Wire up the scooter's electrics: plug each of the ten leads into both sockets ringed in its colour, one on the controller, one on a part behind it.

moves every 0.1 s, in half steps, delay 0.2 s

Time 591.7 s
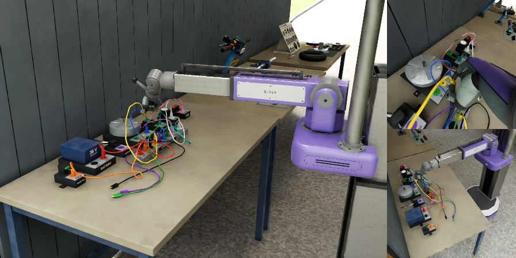C521 R440659709456590500532516593000t515537604i519560604m507533570r492529564l483531557e482610673

R486514527512540514500t504519483i503484490
R489512521512532514500t503515487i502488494m500500499r500499498l501500499
R491514515512526514500t502511490i501493497m500499499
R494516511510522513500m500500499
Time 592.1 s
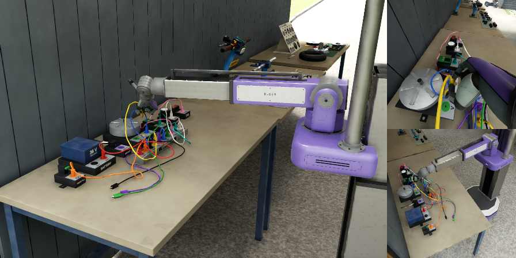C521 R436663717450584523560514579000t516537604i519560604m507533570r492529564l483531557e472616674

R498522509508516509500t501510491r499500499l500500501
R502532507505510506500
R506548502503506502500
R507556500
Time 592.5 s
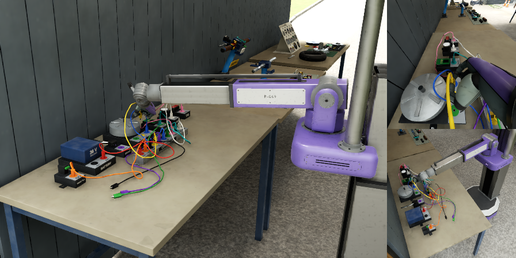C521 R435667720448578536569514571000t517537603i519562605m507532569r492528563l483531556e468622672

R506560499
R506550499
R506536499499500502500
R503520500
